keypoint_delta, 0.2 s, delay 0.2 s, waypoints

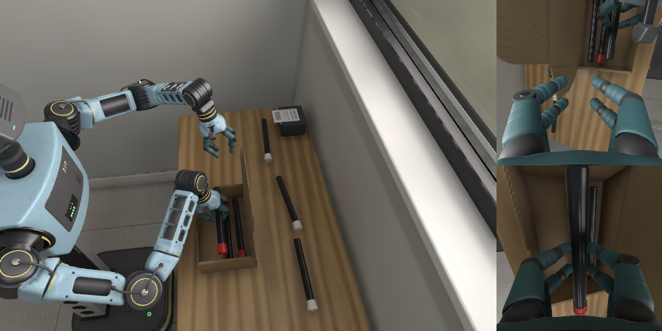R -106 985 542, 27 96 8, 95 -28 12, 18, tips 19 -17 130, 19 17 130, -19 17 130, -19 -17 130. L -85 846 709, 30 94 -18, -95 26 -19, 33, tips 19 24 131, 19 -24 131, -19 -24 131, -19 25 131. Base. Camera 1879, 0 80 60, 100 0 0

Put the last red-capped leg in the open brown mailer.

R500505519505499492478509488t500509497i500484493m500483493r500517493 L575496568448486462444512455i500500500m500500500r500499500 B500499500
